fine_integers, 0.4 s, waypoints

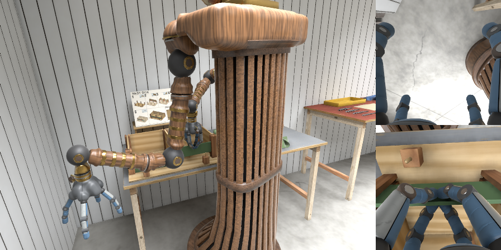R 331 7 120, 1 -1 -100, 93 36 0, 8, tips 0 -13 176, 11 -3 176, -2 14 176, -13 3 176. L 160 721 78, 0 0 -100, 89 -45 0, 195, tips 0 110 179, 110 0 179, 0 -110 179, -110 0 179. Base. Camera -696 828 683, 76 -58 -30, -62 -78 -7
33070,682,12013,17630,25847,-52,823,0,-1348,17600,1138,-296,17607,-170,1435,17609,-1350,350,17617,16036,72101,7831,-26771,-16417,-4,19540,0,10968,17886,10980,-1,17880,0,-10981,17880,-10983,-1,17879,0,0,0

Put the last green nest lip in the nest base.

33145,699,11016,17620,25840,-39,0,-700,1452,15405,-2261,1905,14708,1828,-2364,14212,2313,-1884,14435,16034,72117,7823,-26762,-16410,-17,19540,0,10968,17886,10980,-1,17880,0,-10981,17880,-10984,-2,17878,4,12,-1
